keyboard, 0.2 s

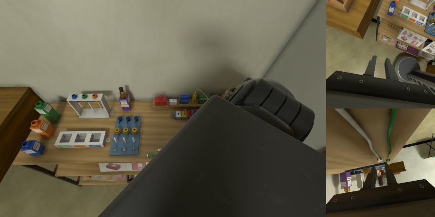R 25 773 308, -87 50 -3, 3 0 -100, 25. L -658 455 -200, -9 87 49, 98 0 19, 25. Base. Head -48 53. Camera 812, 0 80 60, 100 0 0

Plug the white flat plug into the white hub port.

R> a14 f13 s1
